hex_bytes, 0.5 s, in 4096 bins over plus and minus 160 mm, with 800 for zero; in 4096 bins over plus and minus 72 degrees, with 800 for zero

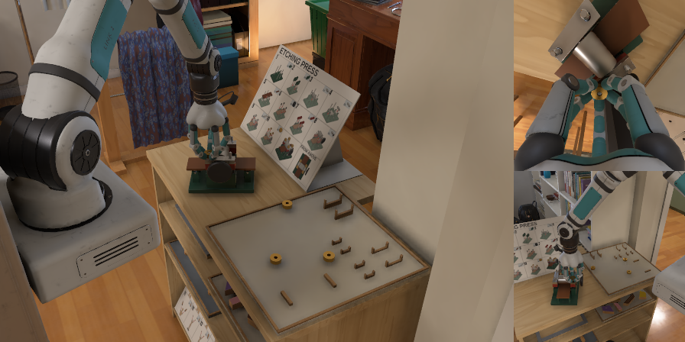R -130 716 1176, 0 100 -1, -12 -1 -99, 21, tips 0 -18 146, 18 -5 147, 11 15 147, -11 15 147, -18 -6 147. Base. Camera 842, 0 55 83, 100 1 0

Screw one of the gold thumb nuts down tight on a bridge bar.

8027FC80B809801545D7A8007A381D8807DD82A86E8788397B286883476F7BE83B800800800
